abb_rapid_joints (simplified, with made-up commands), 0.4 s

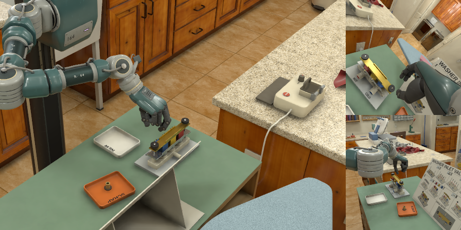R joints 85 53 -89 119 54 -64 57, 534 -97 1035, 4 2 -100, 95 30 5, 31, tips 15 24 124, 24 70 125, 6 70 125, -10 40 66, -21 39 59. Torso joints 751. Base. Camera 1312 -1154 2045, -45 67 -59, 81 59 5
MoveAbsJ [85.4,53.5,-89.3,119.2,54.1,-63.6,56.5], v10, fine, tool0;
g_MoveTo 31.1;
Set_thumb [14.9,23.7,124.4];
Set_index [23.7,69.8,125.4];
Set_middle [6.1,69.8,125.4];
Set_ring [-9.8,40.2,66.1];
Set_little [-21.5,39.0,59.1];
Set_torso [751.3];
Set_base [0.0,0.0,0.0];

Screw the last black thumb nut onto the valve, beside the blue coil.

MoveAbsJ [90.3,57.5,-85.4,130.8,61.5,-73.0,60.0], v200, fine, tool0;
g_MoveTo 44.8;
Set_thumb [14.9,16.8,124.4];
Set_index [23.7,76.8,125.4];
Set_middle [6.1,76.8,125.4];
Set_ring [-9.9,40.4,65.4];
Set_little [-21.3,39.0,59.3];
